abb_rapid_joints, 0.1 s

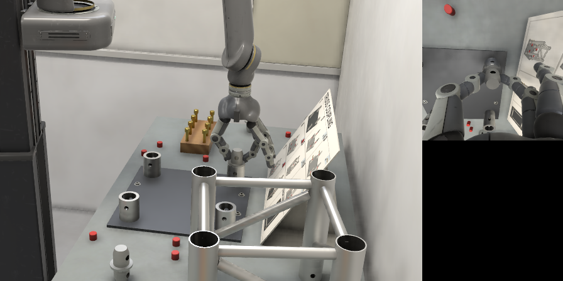R joints -10 60 -15 116 67 15 -56, 496 -31 97, 2 -1 -100, 97 -26 2, 27, tips 0 -26 175, 30 94 177, 0 24 177, -30 94 177. Torso joints 984. Base. Camera 237 -1446 775, 12 91 -41, 99 -11 4
MoveAbsJ [-10.1,59.6,-14.7,115.7,66.8,15.0,-56.2], vmax, fine, tool0;
g_MoveTo 26.8;
Set_thumb [0.0,-26.3,174.7];
Set_index [30.3,94.3,176.6];
Set_middle [0.0,23.7,177.0];
Set_ring [-30.3,94.3,176.6];
Set_torso [983.8];
Set_base [0.0,0.0,0.0];

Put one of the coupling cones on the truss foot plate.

MoveAbsJ [-10.0,59.8,-14.6,115.5,66.8,15.0,-56.2], vmax, fine, tool0;
g_MoveTo 27.9;
Set_thumb [0.0,-28.0,174.8];
Set_index [30.3,94.0,176.8];
Set_middle [0.0,25.4,177.1];
Set_ring [-30.3,94.0,176.8];
Set_base [0.1,0.0,0.0];
